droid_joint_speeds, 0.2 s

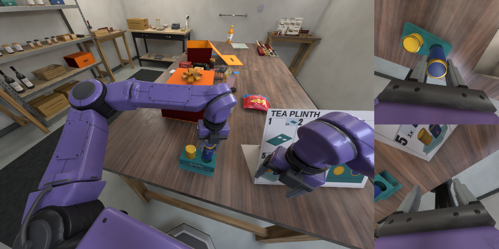R joints 120 57 85 131 77 116 54, 347 -163 142, 0 0 -100, -34 -94 0, 75. L joints 114 31 85 109 77 109 62, 414 47 128, 0 0 -100, 34 -94 0, 43. Torso joints 706. Base. Camera 126 28 524, 66 25 -71, 35 -94 0

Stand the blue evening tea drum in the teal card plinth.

[0.00, 0.00, 0.00, 0.00, 0.00, 0.00, 0.00, 0.20, -0.05, 0.00, -0.02, 0.03, -0.03, -0.05, 0.04, 0.65, 0.000, 0.000, 0.000, 0.00]
